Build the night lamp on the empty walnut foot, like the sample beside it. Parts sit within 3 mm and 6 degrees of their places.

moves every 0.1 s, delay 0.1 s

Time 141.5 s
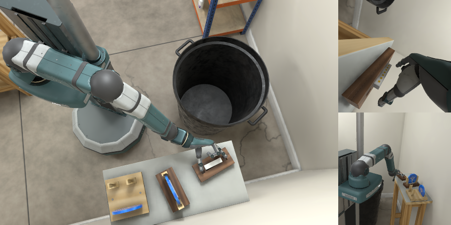C574 R541761269544529415589500546071t515489623i515605624m506544574e449668319

R500500500500500500500
hold
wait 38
R500503500t500504501i500496501
R500507501
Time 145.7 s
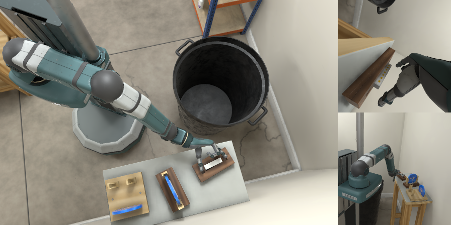C574 R541761269545528415589500547071t515489623i515605624m506544574e449668319

R500509501t500503501i500497501
R499509501
R499509500
R500508500
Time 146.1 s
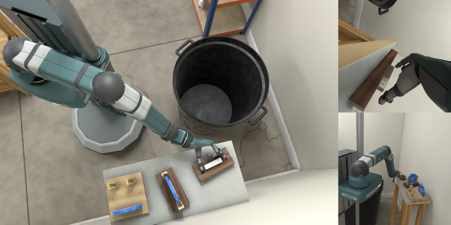C574 R541764269545529415588500547066t515492624i515602625m506544574e449671319

hold
hold
hold
Rt500506500i500494500
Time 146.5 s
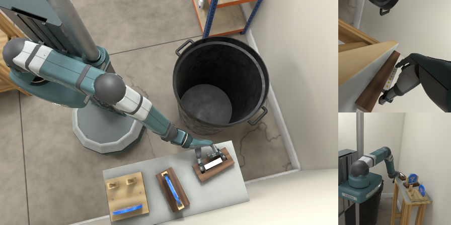C574 R541767269545528415588500547066t515492624i515601625m506544574e449673319

hold
Ri500494500
Rt500505500i500495500
Rt500505500i500494500
Rt500506500i500494500
Rt500502500i500498500
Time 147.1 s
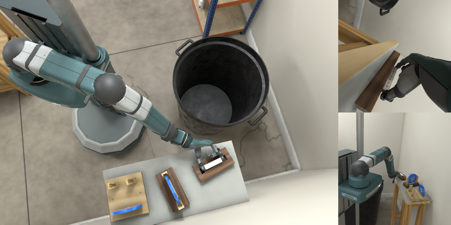C574 R541767269545528415588500547053t515500624i515592625m506544574e449673319

Rt500506501i500495501m500500498
Rm500500497
Rt500508501i500492501
Rm500500497
Rm500500497
Rm500500497
hold
